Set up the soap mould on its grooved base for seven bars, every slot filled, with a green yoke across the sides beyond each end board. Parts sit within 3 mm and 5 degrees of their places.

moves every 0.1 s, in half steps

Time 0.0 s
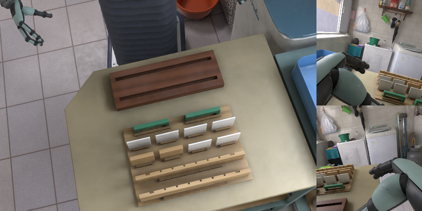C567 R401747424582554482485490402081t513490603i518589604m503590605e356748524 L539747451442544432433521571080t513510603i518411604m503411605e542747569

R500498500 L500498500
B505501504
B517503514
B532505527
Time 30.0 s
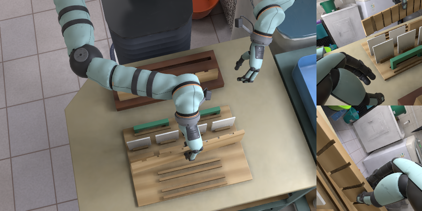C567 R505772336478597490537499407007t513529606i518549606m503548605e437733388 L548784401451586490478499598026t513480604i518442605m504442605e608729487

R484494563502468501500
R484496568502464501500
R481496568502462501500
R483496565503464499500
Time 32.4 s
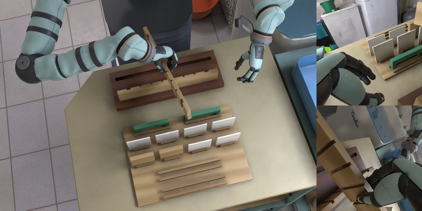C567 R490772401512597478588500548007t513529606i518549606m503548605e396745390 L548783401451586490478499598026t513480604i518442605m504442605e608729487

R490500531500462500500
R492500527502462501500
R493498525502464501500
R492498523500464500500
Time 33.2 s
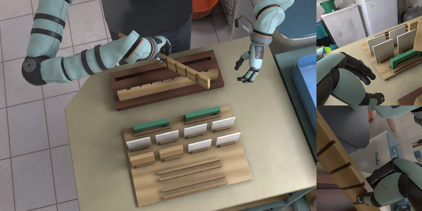C567 R488773411521597488548500588007t513529606i518549606m503548605e399747390 L548783401451586490478499598026t513480604i518442605m504442605e608729487

R492500516500464500500
R494500517500464500500
R494502517500464500500
R493506514500462500500
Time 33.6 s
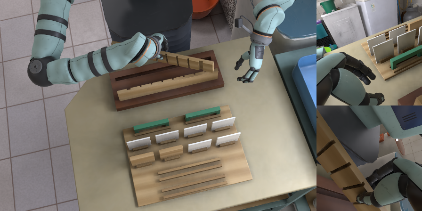C567 R487774415524597495522500598007t513529606i518549606m503548605e404748389 L548783401451586490478499598026t513480604i518442605m504442605e608729487

R494512513500462500500
R496524509500464500500
R496534503500466500500
R497536501499468502500
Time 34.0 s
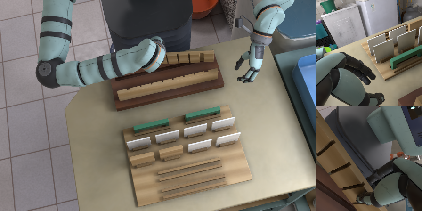C567 R487781416524597502494499600007t513529606i518549606m503548605e409750389 L548784401451586490478499598026t513480604i518442605m504442605e608729487

R497532501499472502500
R497526501500478500500
R497518501498482499500
R497508501498490499500
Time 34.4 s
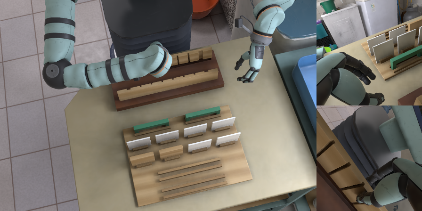C567 R487787416524597506478500598007t513529606i518549606m503548605e413753389 L548783401451586490478499598026t513480604i518442605m504442605e608729487

hold
hold
hold
hold
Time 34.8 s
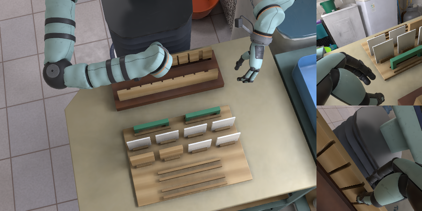C567 R487787416524597506478500598007t513529606i518549606m503548605e413753389 L548783401451586490478499598026t513480604i518442605m504442605e608729487

hold
R500496500
hold
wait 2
R497498501 L499498502
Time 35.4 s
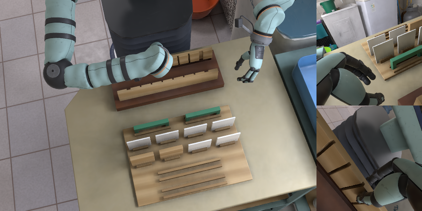C567 R487787416524597505478500598007t513529606i518549606m503548605e413753389 L548784401451586490478499598026t513480604i518442605m504442605e608729487

R497500501e500504509 L499500502e499504497
Re500498513 Le499504497
Re500490518 Le496506498
Re500486520 Le496506500
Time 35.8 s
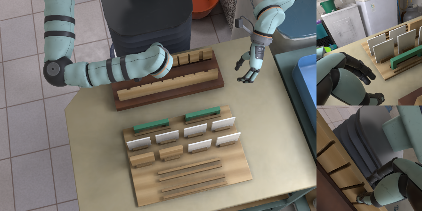C567 R487787416524597506478500598007t513529606i518549606m503548605e413752392 L548784401451586490478499598026t513480604i518442605m504442605e608729487

Re501482522 Le494504499
Re500482524 Le493502501
Re502480525 Le491500500
Re502480525 Le490498502
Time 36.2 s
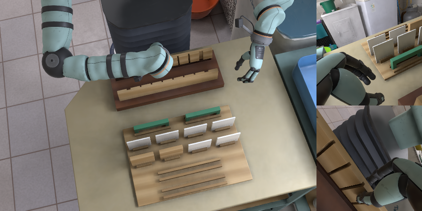C567 R487787416524597506478500598007t513529606i518549606m503548605e413748397 L548784401451586490478499598026t513480604i518442605m504442605e606728488

Re502482523 Le490496502
R496496503e502484519 L497496501e491496500
Re502486514 Le493496501
Re504488511 Le494496499
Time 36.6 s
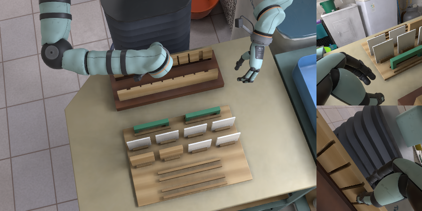C567 R487787416524597506478500598007t513529606i518549606m503548605e413744401 L548784401451586490478499598026t513480604i518442605m504442605e604727488

R497494501
hold
R497496501
L499494502498500499500
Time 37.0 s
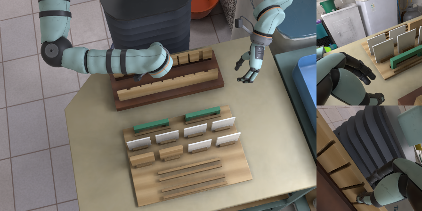C567 R487787416524597506478500598007t513529606i518549606m503548605e413743402 L548784401451586490478499598026t513480604i518442605m504442605e604727488

hold
L496494503
R499496502502500501500 L497494507502500501500t500501500i500499500m500499500
R501496498508498506500 L492492521506500505500
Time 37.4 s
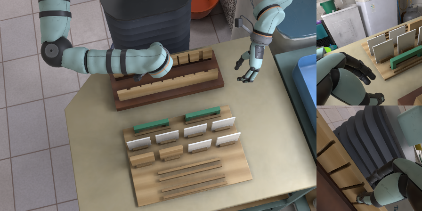C567 R487787416523597506478499598007t513529606i518549606m503548605e413743402 L548783401451586490478499598026t513480604i518442605m504442605e604727489

R501498494514494509500 L489490537512498512500
R501498494517494510500 L485488555516498518500
R501498494517496510500 L478486565520498523500
R501498494515496509500 L467488566521498525500
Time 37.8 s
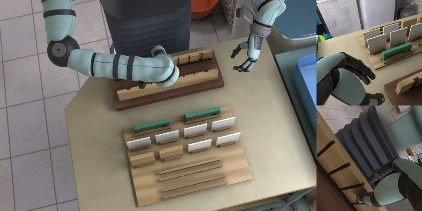C567 R487787415515597519475485596007t513529606i518549606m503548605e419741401 L545782412440580498478485596027t513481604i518441605m504441605e606720494

R500498496514496509500 L453490558519498526500
L430496536510496527500
R497498501502498501500 L415502516503494526500
R497498501 L414508504499496522500
